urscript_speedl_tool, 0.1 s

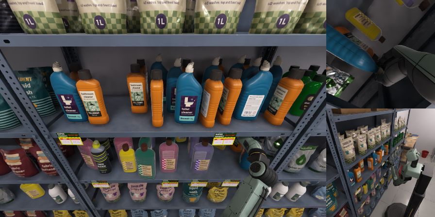R 504 481 521, 84 -4 55, -55 0 84, 20, tips 22 36 148, 32 77 150, 9 73 149, -13 50 69. Base. Head 0 31. Camera 1512, 0 52 85, 100 0 0

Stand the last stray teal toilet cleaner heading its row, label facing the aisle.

speedl(in_tool([0.000, -0.015, -0.019, -0.39, -0.02, 0.04]), a=5)
rq_move(244)
set_thumb([0.000, 0.000, 0.000])
set_index([0.000, 0.000, 0.000])
set_middle([0.000, 0.000, 0.000])
set_ring([0.000, 0.000, 0.000])
set_base([0.000, 0.000, 0.00])
set_head([0.00, 0.00])
